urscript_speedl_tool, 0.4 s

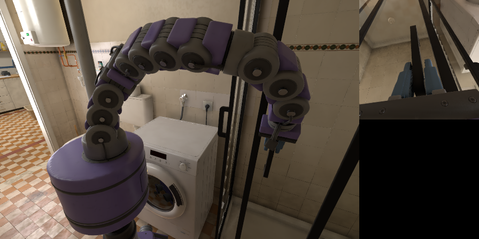R 302 305 462, 20 90 39, -88 -2 47, 22. Base. Camera 1452, -1 40 92, 100 2 0

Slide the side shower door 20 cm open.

speedl(in_tool([0.000, -0.160, 0.001, 0.00, 0.00, 0.00]), a=5)
rq_move(255)
set_base([0.000, 0.000, 0.000])
